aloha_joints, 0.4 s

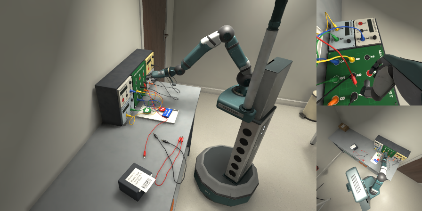R joints -40 27 113 -35 -39, 571 419 185, 74 13 -66, 24 86 44, 11, tips 18 28 106, 18 66 108, 6 43 74. Torso joints 620. Base. Camera -386 1242 857, 59 -56 -58, -69 -72 0
[-0.702, 0.471, 1.969, -0.605, -0.683, 0.12, 0.018, 0.028, 0.106, 0.018, 0.066, 0.108, 0.006, 0.043, 0.074, 0.620, 0.000, 0.000, 0.000]

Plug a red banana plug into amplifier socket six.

[-0.703, 0.586, 1.905, -0.692, -0.799, 0.12, 0.018, 0.028, 0.106, 0.018, 0.065, 0.108, 0.006, 0.043, 0.074, 0.620, 0.000, 0.000, 0.000]
